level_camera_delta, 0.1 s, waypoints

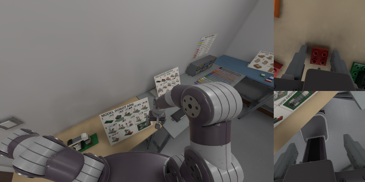R 125 603 303, 0 100 0, 100 0 1, 94. L -611 848 206, -14 96 22, 84 -1 54, 50. Base. Camera 870, 0 69 72, 100 0 0

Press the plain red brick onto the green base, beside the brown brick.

R501500500500500500500 L500500500500500500501 B500499500
